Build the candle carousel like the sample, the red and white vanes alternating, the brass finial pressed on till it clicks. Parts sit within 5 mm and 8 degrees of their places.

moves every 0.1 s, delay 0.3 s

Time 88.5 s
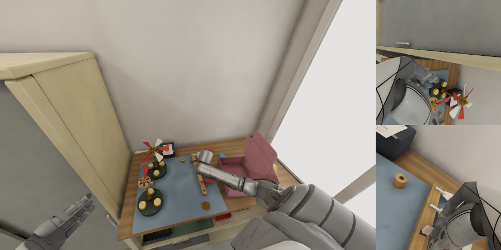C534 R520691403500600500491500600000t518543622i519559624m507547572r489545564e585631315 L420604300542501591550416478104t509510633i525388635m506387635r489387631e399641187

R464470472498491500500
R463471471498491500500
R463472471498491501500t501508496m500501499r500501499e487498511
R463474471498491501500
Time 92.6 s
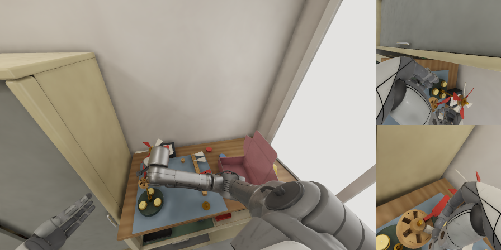C534 R451649350496599489441506580000t518543622i519559624m507549568r489547560e549633327 L420604300542501591550416478104t509510633i525388635m506387635r489387631e399641187

R497499502500482501500t500509496
R497499502500481501500t500509496
R496499502500481500500t500509496
R496499501500481500500t500509496
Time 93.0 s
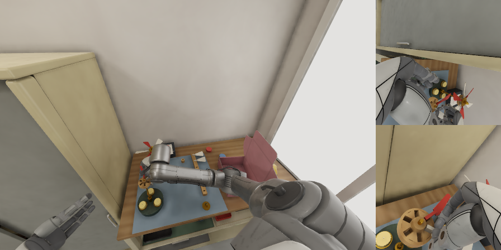C534 R450650351498599488427507568000t518543622i519559624m507549568r489547560e551630330 L420604300542501591550416478104t509510633i525388635m506387635r489387631e399641187

R496499500500481501500t500509496
R496499500500481501500t500509496
R495499500499481500500t500509496
R496499500499482500500t500509496
